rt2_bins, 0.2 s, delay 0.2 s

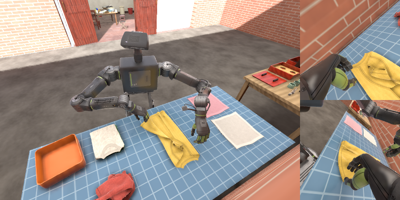R 350 -25 846, 1 0 -100, -3 100 0, 26, tips 15 27 124, 21 68 125, 4 67 125, -12 68 122, -28 70 109. L 586 266 891, 0 -14 -99, -100 -3 1, 30, tips 15 -24 124, 21 -69 125, 4 -69 125, -12 -70 121, -28 -72 109. Base. Camera 984 -68 1607, -73 12 -68, 16 99 0

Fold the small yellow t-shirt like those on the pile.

0 132 131 118 128 128 128 187 128 128 128 128 128 128 128 128 128 128 128 128 128 128 128 128 128 128 128 128 128 174 128 128 128 128 128 128 128 128 128 128 128 128 128 128 128 128 128 128
